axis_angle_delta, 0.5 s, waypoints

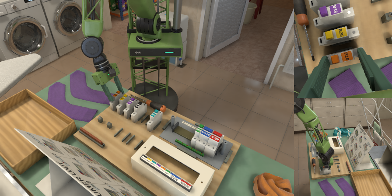R 694 -122 81, 23 33 -92, 82 -58 0, 58. Base. Camera 1437 62 720, -75 -5 -66, -4 100 -3

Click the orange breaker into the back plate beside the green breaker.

position: 0.0 0.0 0.0; rotation: -0.93 0.35 0.05 0.5; gripper: 3.4
base: 0.0 0.0 0.0
